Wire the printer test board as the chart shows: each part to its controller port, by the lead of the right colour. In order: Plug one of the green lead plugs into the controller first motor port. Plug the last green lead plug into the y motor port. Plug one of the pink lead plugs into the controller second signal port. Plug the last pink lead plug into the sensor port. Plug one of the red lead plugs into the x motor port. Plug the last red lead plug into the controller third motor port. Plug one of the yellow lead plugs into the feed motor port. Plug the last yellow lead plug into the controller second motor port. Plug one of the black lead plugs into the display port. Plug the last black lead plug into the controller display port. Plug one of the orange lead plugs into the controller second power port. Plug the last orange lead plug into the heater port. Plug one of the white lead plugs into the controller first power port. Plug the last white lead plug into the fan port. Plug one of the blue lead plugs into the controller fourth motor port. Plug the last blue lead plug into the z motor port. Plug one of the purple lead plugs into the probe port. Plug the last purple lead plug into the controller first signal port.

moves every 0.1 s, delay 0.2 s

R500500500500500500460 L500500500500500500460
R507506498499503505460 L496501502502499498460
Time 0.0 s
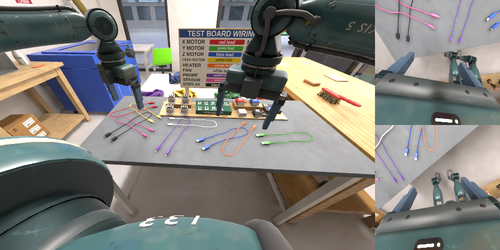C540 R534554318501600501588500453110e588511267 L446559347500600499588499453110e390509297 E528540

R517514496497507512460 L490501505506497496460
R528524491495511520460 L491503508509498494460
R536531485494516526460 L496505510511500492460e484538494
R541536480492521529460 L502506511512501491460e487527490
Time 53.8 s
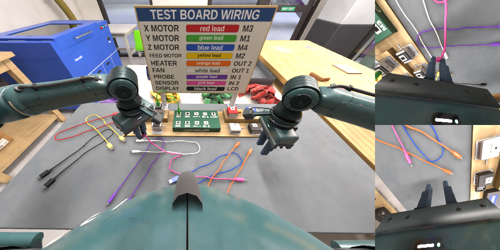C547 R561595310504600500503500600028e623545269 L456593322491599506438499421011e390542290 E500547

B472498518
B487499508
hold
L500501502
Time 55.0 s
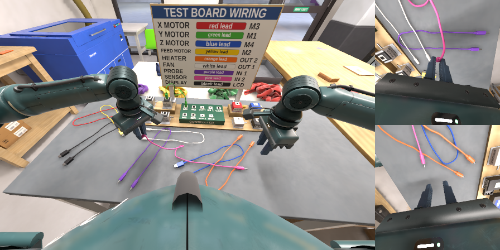C547 R561595310504600501503499600028e624545270 L456592322491599507438500421011e390542293 E500547

R479505491498502478500e464498551
R472506487497503470500e442487567
R471507487497504466500e425480567
R472508487497504465500e416484556
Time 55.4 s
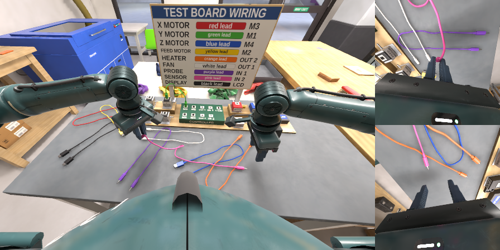C547 R553597306534594497507501600056e608543291 L456592322491599507438500421011e390542293 E500547

R479509490498503471500e426489538
R487509494498502480500e447494521
R494506497499501489500e470494509
Re489497503
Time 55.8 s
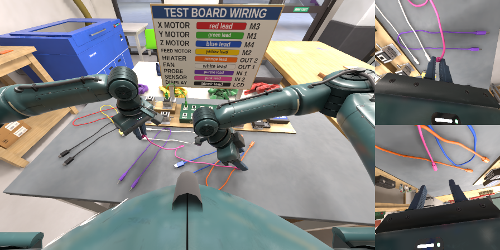C547 R544601302570570491513500599056e577538309 L456593322491599506438500421011e390542293 E500547

hold
hold
R502508499499500501472e500498500
R505516499e497496501
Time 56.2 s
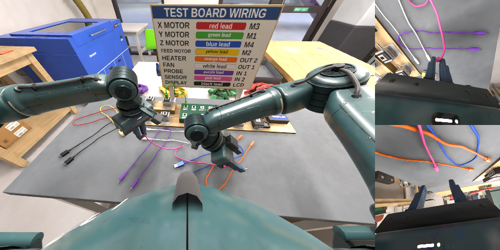C547 R543601302573568491513499599056e574537309 L456593322491599507438500421011e390542293 E500547

R507524500499499500500e493494501 Le500500500
R508529500e492499502
R506523500500499500500 Le500503500
R502514501501499501472
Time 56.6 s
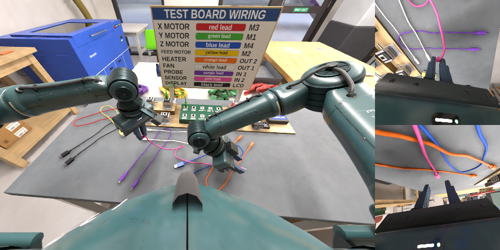C547 R546611302573568491512501599028e572537310 L456593322491599506438499421011e390542293 E500547

R500508500
hold
hold
hold
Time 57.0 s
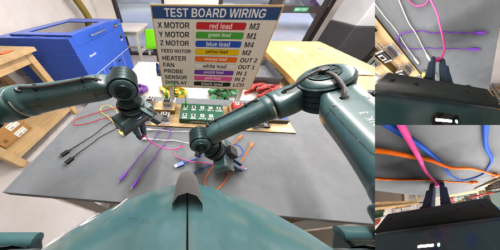C547 R547614302573568492511499599011e571538310 L456593322491599507438500421011e390542293 E500547

hold
R501495499498500501500 L505495503499499499500
R502483500498501503500e505478498 L512488506498497497500
R504466506500502508500e519459492 L522479511497495495500
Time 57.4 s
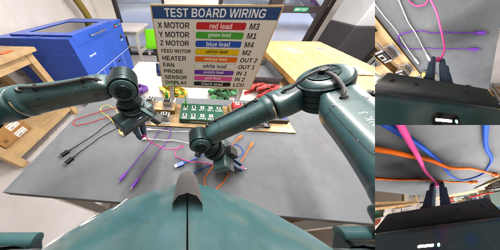C547 R547614302573568492511500599011e572538310 L457592322492599506439500421011e391542294 E500547

R505452512501503513500e535455484 L531473514496493494500
R508446518502504519500e552460473 L540474514495492493500
R511445523503505522500 L546478513495491492500
R518452527504506523500 L549483512496491491500
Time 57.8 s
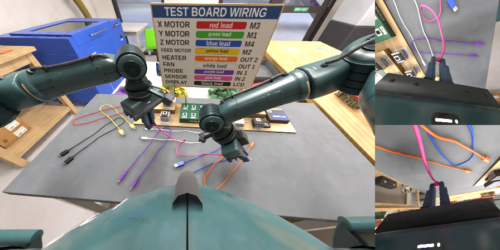C547 R549594307558581490515501599011e586519303 L469581328500600499447500415011e401538301 E500547

R526459531504506524500 L551485511496492491500
R536470535505505524500 L553486511496492491500
R543478539506505523500 L553486511496491490500e537494511
R543484543506506523500 L551488513497491490500
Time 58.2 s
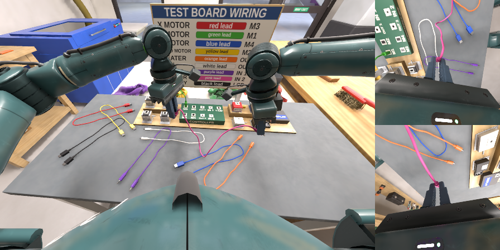C547 R560576320524597493522502598011e611517284 L492574333514599493458500409011e417537308 E500547

R537489547506505523500 L547492516497491491500
R528497555507505523500 L541501523497491490500
R520504562508506523500 L534510532498492490500
R515508566508506523500 L527518539498492490500
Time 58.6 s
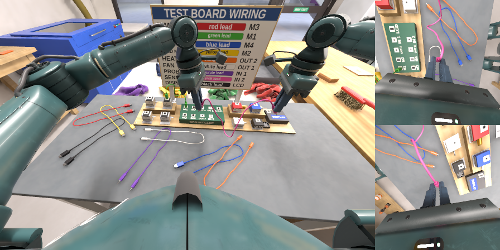C547 R577571341488599501529502596011e620524275 L512571340529595491471500404011e432538312 E500547

R512510566509505523500 L524522541498491490500
R508515558510505523500 L519525537499491490500
R504520546509506522500 L514528530500491491500
R500526530508505518500 L507532522500492492500
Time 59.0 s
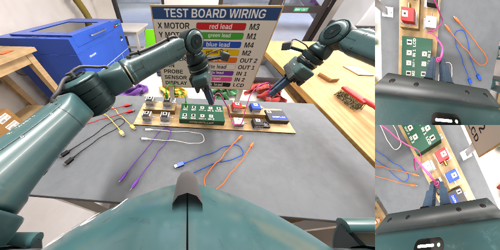C547 R583575368455588515536502593011e614532284 L524580356544590492483499401011e444544311 E500547

R496531518507504514500e497523503 L503533515500494494500
R495528509504502509500e498517502 L500528508500497496500e498514498
R497521503501501504500 L500520503
R498513500 L499512501
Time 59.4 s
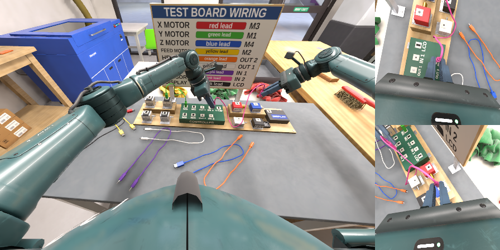C547 R583586377439574526541501591011e611541288 L526592363553585496492499400011e447551310 E500547

R499507500500500500500 L499507500
R499503500 L499503500
R499502500 L499502500
R500502500 L500501500
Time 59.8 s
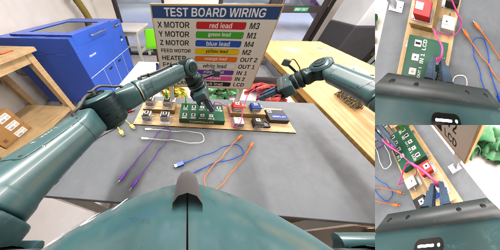C547 R583590378438574527541501591011e611543288 L526596364553585496493500400011e447553310 E500547

R500502499 L500501500
hold
R500500500
hold
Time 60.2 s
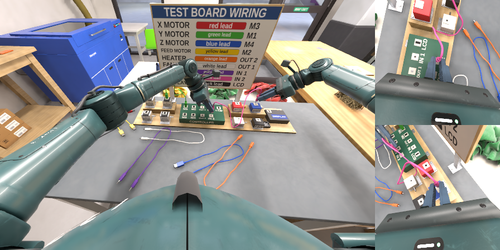C547 R583590378438574527541502591011e611543288 L526597364553585496492500400011e447553310 E500547

hold
R500501500 L500501500
R501503499501500499500 L499503500500500499500
R502506499501500497500 L498506500500500497500
R502509499500500497500 L499508500
R501510500 L500509500
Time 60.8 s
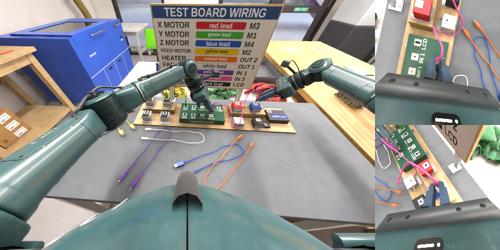C547 R583591377439574527541500591011e611543287 L526597364554584496493500400011e445554310 E500547

R500514500 L501512500
R500517500 L500515501
R500518500 L500517500499500501500
R500521500 L500518500
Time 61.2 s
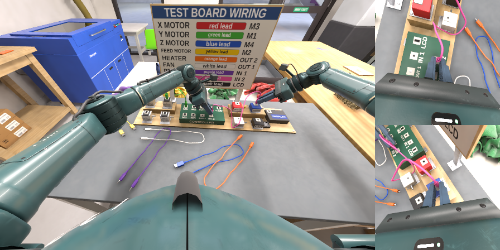C547 R584594378440575528541499591011e611545288 L525601364555583496493501400011e446557310 E500547

R500519500 L500519500
R500520500 L500518500
hold
L500518500
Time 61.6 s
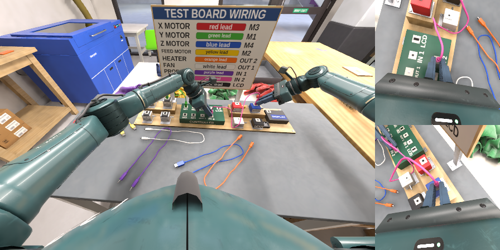C547 R584596379439573529541498591011e611547289 L526603365557582497493501400011e447558310 E500547

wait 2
R500516500 L499513500
R501512500497499497517 L499509500499500503518
R501511500 L499508500
hold
